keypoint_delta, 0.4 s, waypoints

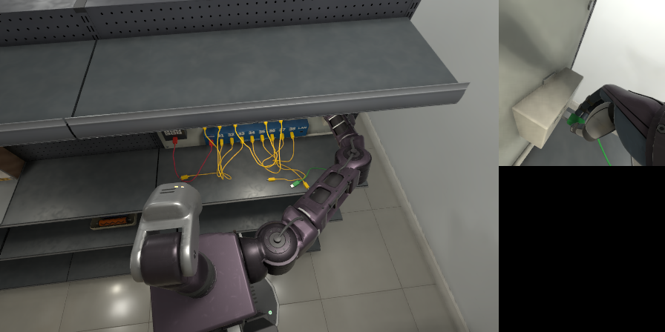R 371 811 663, -4 96 29, 99 1 13, 13, tips 13 25 104, 17 51 106, 3 50 106, -10 43 102, -24 45 92. Base. Camera 2001, -1 87 50, 100 1 0

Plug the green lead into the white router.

R501501499510499504486498503t501521492i500488496m501493497r500498499l500500500 B500500500
